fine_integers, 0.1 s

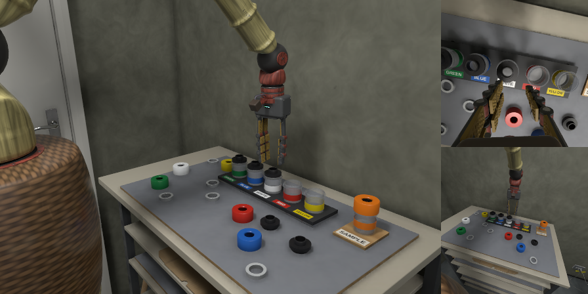R 712 -64 1002, 2 0 -100, 21 -98 1, 43. Base. Camera -14 -751 1360, 58 75 -31, 78 -62 -3
71154,-6441,100237,31179,3268,257,4349,0,0,0

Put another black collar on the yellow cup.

67027,-10012,98952,31198,3257,134,4347,10,8,2
